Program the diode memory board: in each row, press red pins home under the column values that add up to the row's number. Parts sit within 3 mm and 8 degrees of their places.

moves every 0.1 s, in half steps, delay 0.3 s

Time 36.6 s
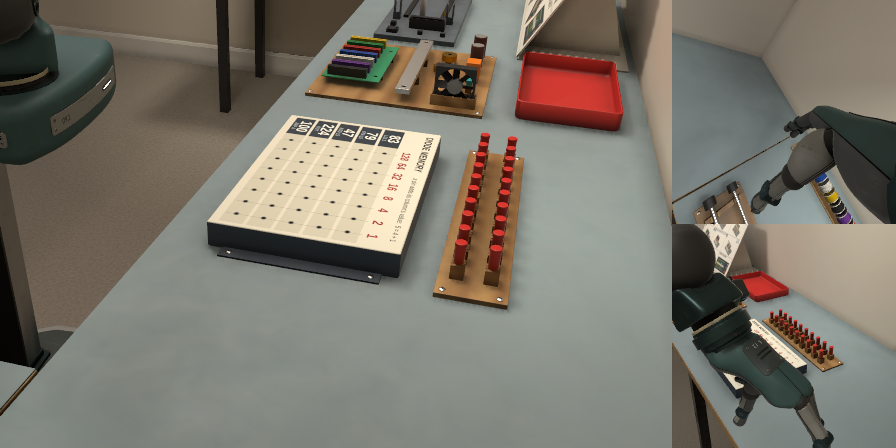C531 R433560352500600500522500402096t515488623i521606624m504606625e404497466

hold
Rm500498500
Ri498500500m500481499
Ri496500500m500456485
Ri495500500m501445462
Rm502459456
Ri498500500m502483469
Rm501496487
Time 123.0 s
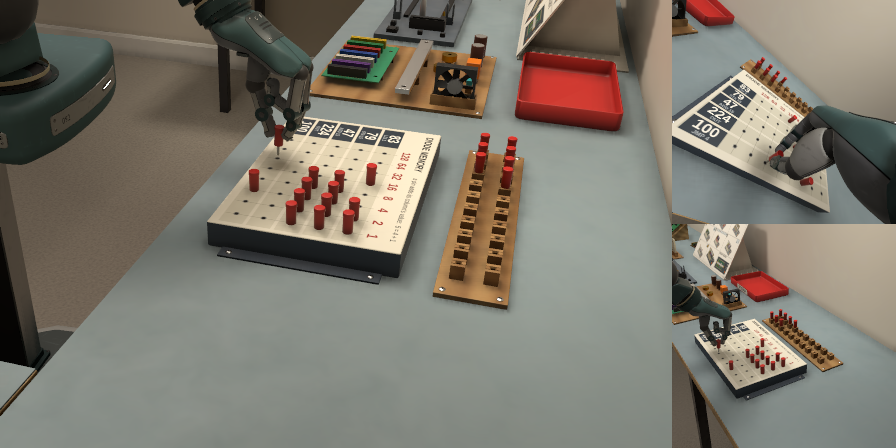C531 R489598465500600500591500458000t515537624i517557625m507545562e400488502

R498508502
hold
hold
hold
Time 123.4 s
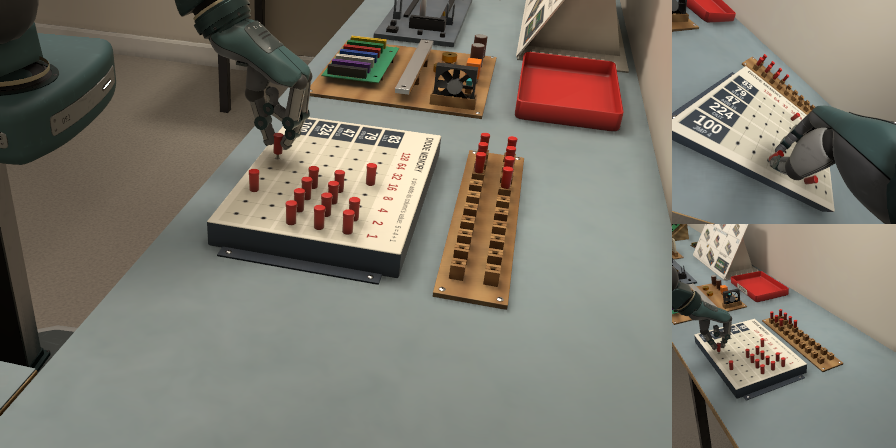C531 R489600465500600500591500458000t515537624i517557625m507545562e402488501

R498506500t505520492i503479491m500500501
R498512500t504522491i503477489
R498518500t504522491i504477490
R498522502
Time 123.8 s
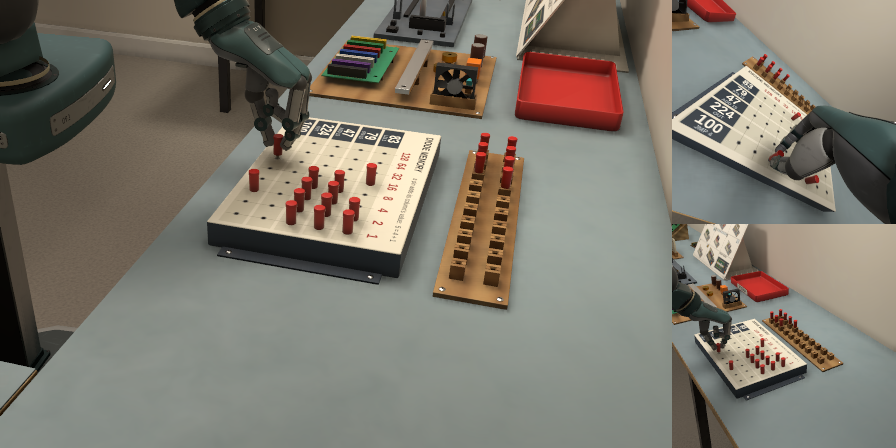C531 R489600465500600500591500458000t515537624i517557625m507545562e402488501

hold
Rm500500499
hold
hold
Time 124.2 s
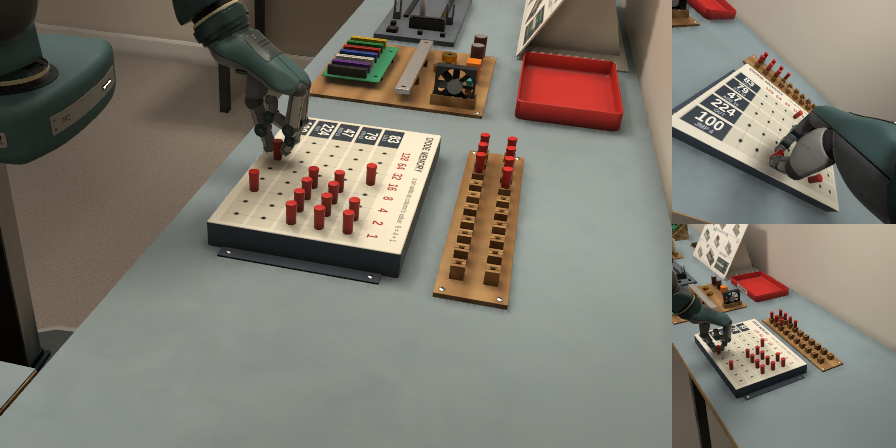C531 R489602465501600500591499458000t516537624i518556625m507545563e404488500

R500510500t502511496i501488495
R500506500t500499500i500499500m500500501
R500502500t500498500i500502500
R500496500t500498500i500503500
R500482500
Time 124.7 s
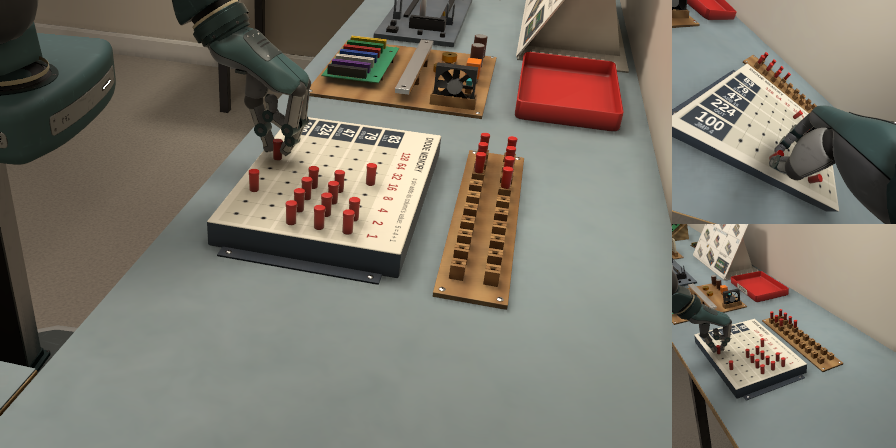C531 R489602465501600500591499458000t516536624i518557625m507545562e404488500

R506470499
R531466496500498500500
R563468492500496500500
R590482487500494500500i499501500m500499505
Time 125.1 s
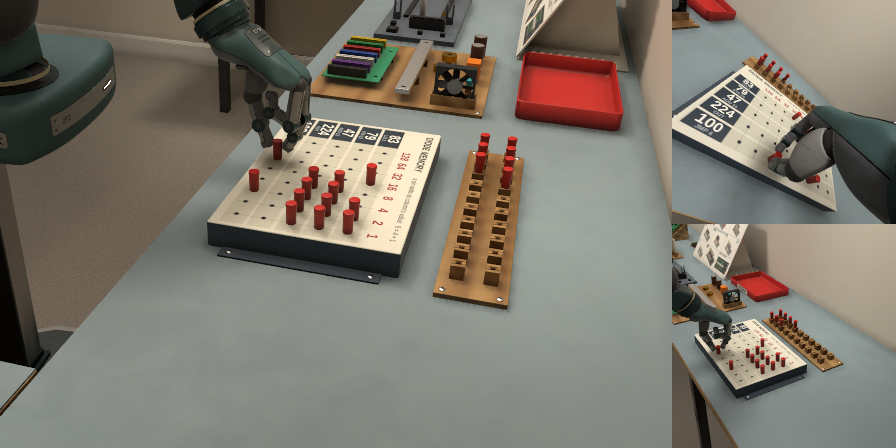C531 R489600465500600500591500458004t516534624i518560625m507545563e402488501

R605494485500492500500t499499500i498501500m500498507
R610500486500492500500i498501500m500498507
R610500486500494500500m500500502
R610500486500494498500m500500502
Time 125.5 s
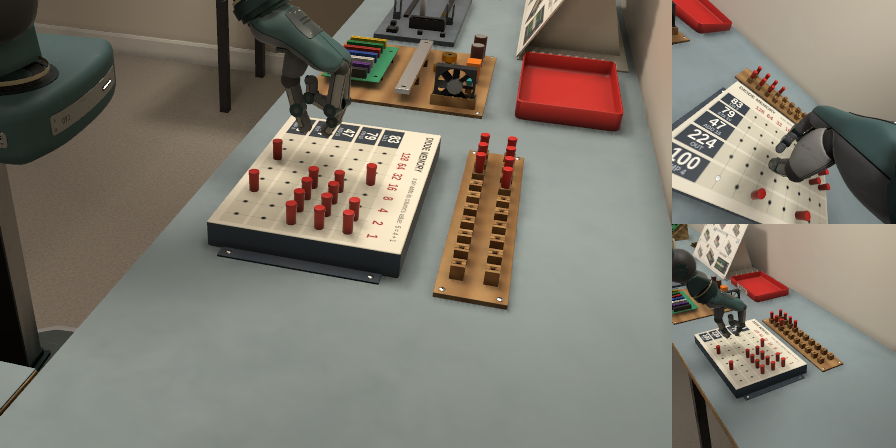C531 R503595463500600500592500461003t516534624i517560625m507544566e408489499

R610502486m500500502
R610502486500496498500
R610500488500496498500t500499501m500500502
R604504487498496498500m499500502
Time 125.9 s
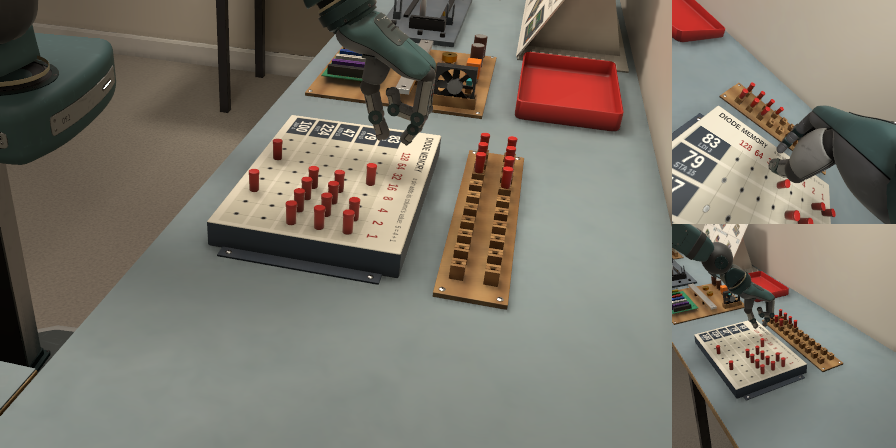C531 R526595460499600500594501466004t515533624i516561625m507543571e426494492

R594510487498496498500m499501502
R571524491
R546536494
R521538498
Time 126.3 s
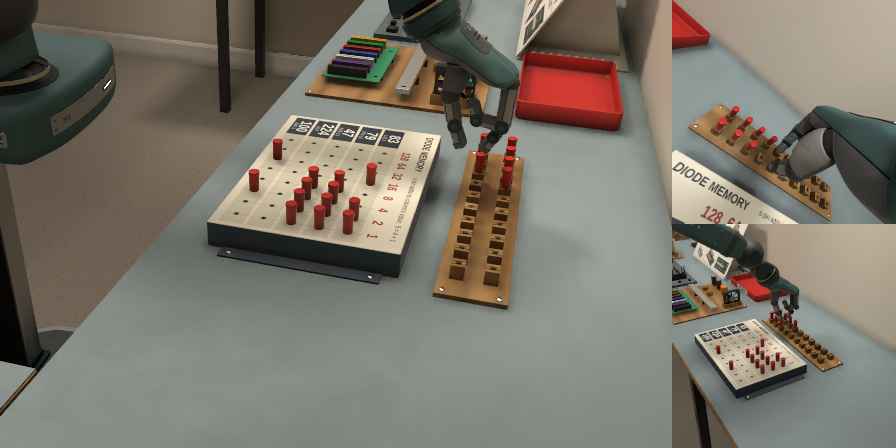C531 R548596457499600500595501468005t515532625i516561625m506543573e442504488

R506530499
R500516502
hold
hold
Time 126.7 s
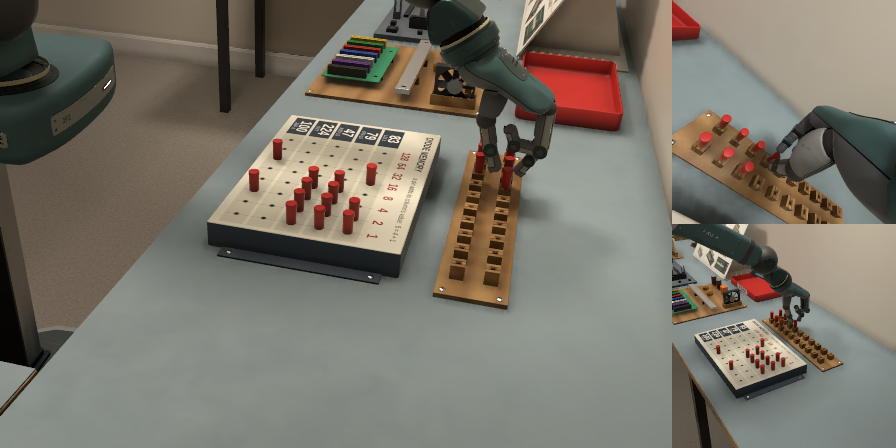C531 R556603456500600500595500469005t515532625i516561625m506544574e451512486

R500500500500500500500
Rt500506500i500496500
hold
Rt500506499i500495500
Ri500497499
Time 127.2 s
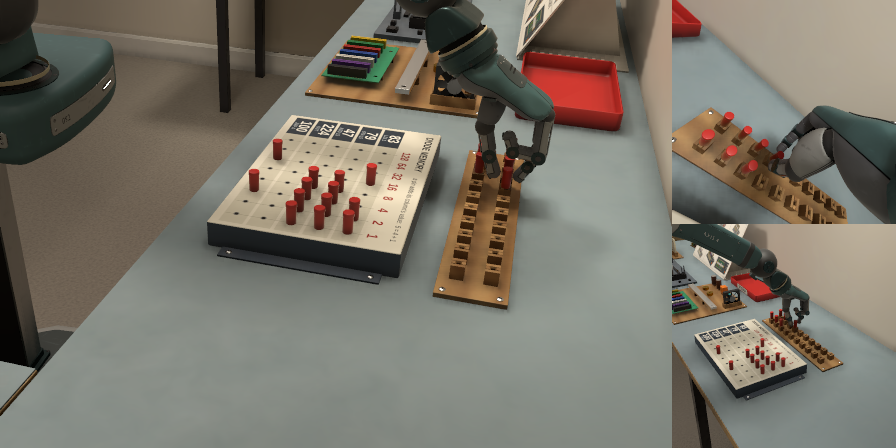C531 R556604456500600500595500469005t515532625i516561625m506544574e452512485

Rt501509497i502491497m500500498
Rt501514495i502486495m500500497
R498496500t502516494i503485494
R498478500i503484494m500500497
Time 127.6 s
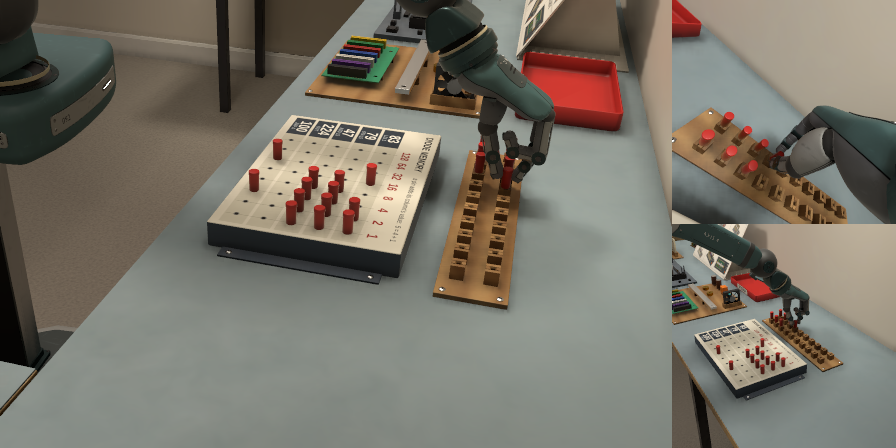C531 R556604456500600500595500469000t515536625i516558626m506544574e452512485

R494460501m500500497
R465454503m501500497
R433462508500502500500m501500497
R408476511500504500500
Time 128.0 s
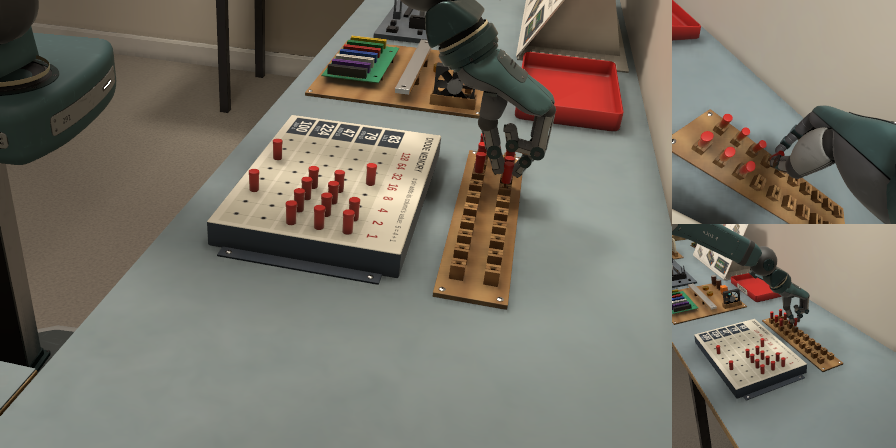C531 R556601456500600500595500469000t515538624i517558625m506544571e451511486

R398492511m500500497
R394500510500504502500
R392500512502506502500m500500497
R392500512502506502500
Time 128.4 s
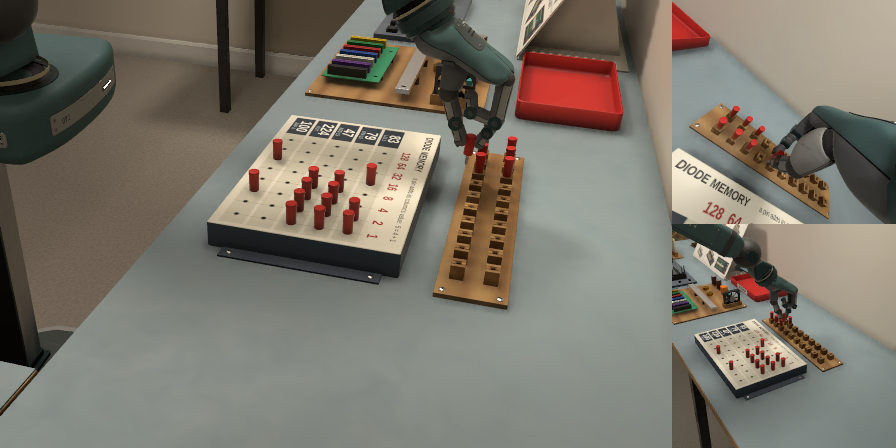C531 R541595458501600500595499467000t515538624i517557625m507544567e441502488

R394500510500506502500
R398500509500506502500m500501498
R406500511500506502500
R421504509500506502500
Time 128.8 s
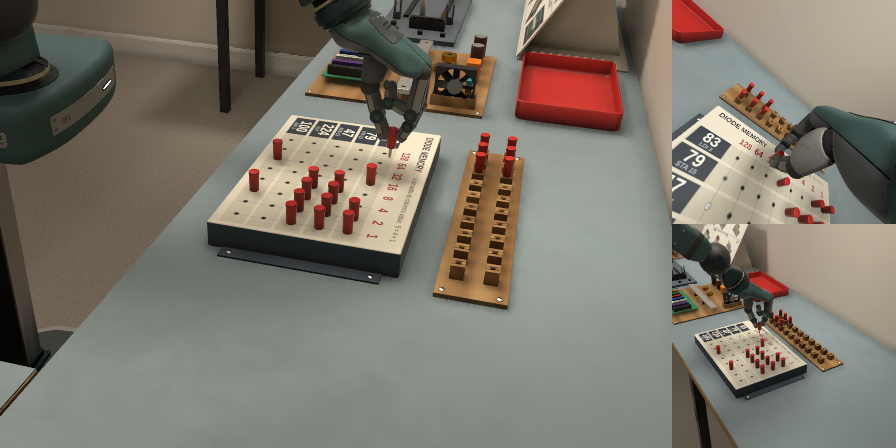C531 R519595460500600500593500464000t515538624i517557625m507544564e424494493

R436508506
R459514502
R477516502500502502500
R490512498
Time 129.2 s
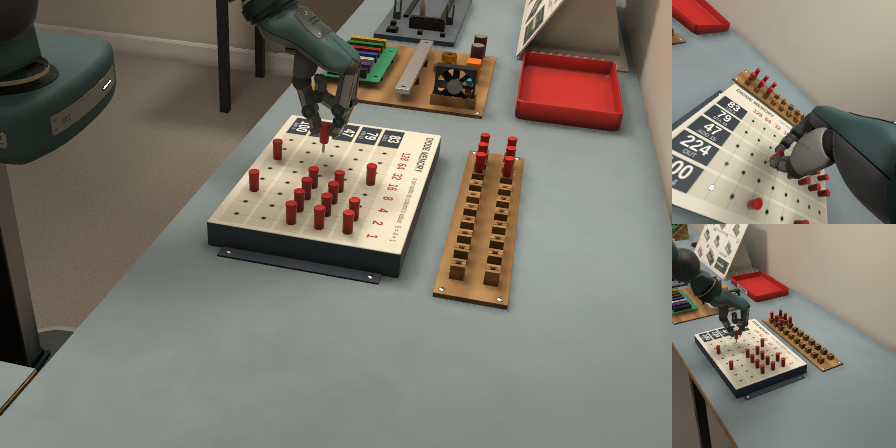C531 R501595463501600500592499460000t515538624i517557625m507545562e409489498

R496504499
Rt503515495
hold
hold
